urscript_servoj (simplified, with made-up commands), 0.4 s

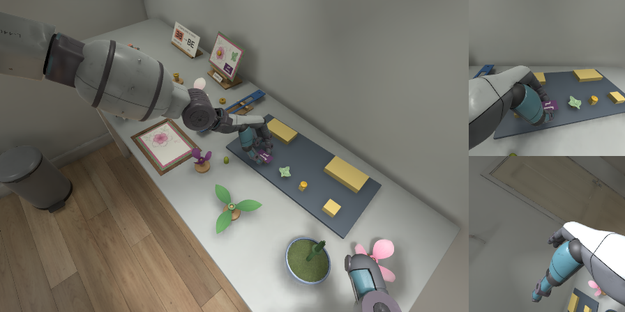R joints 66 24 -47 131 -18 -75 143, 706 39 1285, 70 71 7, 71 -71 2, 119, tips 21 -14 152, 30 130 154, 6 130 155. L joints -58 121 44 80 112 -5 40, 845 465 888, 21 -53 -82, -93 -38 0, 12, tips 21 -35 154, 23 -80 155, 9 -54 86. Torso joints 486. Camera 557 100 1473, 28 54 -79, 89 -45 1
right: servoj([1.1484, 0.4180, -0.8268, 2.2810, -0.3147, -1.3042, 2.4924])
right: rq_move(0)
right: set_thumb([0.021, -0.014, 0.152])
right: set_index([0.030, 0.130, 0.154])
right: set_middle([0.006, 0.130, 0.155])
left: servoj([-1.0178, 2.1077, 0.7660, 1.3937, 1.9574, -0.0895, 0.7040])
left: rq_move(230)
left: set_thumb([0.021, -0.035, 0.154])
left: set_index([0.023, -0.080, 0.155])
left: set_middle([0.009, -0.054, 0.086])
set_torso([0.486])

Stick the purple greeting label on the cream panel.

left: servoj([-0.9620, 2.1015, 0.7306, 1.4153, 1.9468, -0.1042, 0.7275])
left: rq_move(255)
left: set_thumb([0.022, -0.039, 0.153])
left: set_index([0.024, -0.075, 0.154])
